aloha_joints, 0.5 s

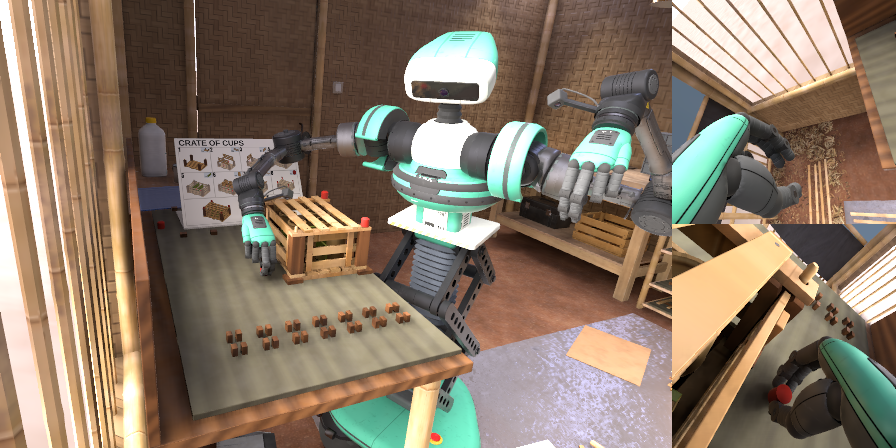R joints 68 67 -73 101 102 -51 -43, 492 -224 37, 1 2 -100, 42 91 2, 13, tips 15 34 124, 23 62 125, 6 62 125, -10 40 58, -21 40 53. L joints -3 79 53 120 86 -98 21, 388 407 333, 0 0 -100, -100 1 0, 25, tips 15 -27 125, 23 -67 125, 7 -66 126, -10 -40 66, -21 -39 59. Torso joints 240. Base. Camera 1166 537 512, -74 -59 -32, -64 76 8
[-0.059, 1.376, 0.925, 2.098, 1.499, -1.708, 0.364, 0.26, 0.015, -0.027, 0.125, 0.023, -0.067, 0.125, 0.007, -0.066, 0.126, -0.010, -0.040, 0.066, -0.021, -0.039, 0.059, 1.185, 1.175, -1.270, 1.763, 1.783, -0.897, -0.748, 0.14, 0.015, 0.034, 0.124, 0.023, 0.062, 0.125, 0.006, 0.062, 0.125, -0.010, 0.040, 0.058, -0.021, 0.040, 0.053, 0.240, 0.000, 0.000, 0.000]

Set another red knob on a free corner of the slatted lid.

[-0.059, 1.376, 0.925, 2.097, 1.499, -1.709, 0.363, 0.25, 0.015, -0.027, 0.125, 0.023, -0.067, 0.125, 0.007, -0.066, 0.126, -0.010, -0.040, 0.066, -0.021, -0.039, 0.059, 1.375, 1.223, -1.205, 1.881, 1.829, -1.086, -0.578, 0.00, 0.015, 0.047, 0.120, 0.022, 0.056, 0.123, 0.006, 0.055, 0.122, -0.010, 0.041, 0.056, -0.021, 0.041, 0.051, 0.240, 0.000, 0.000, 0.000]
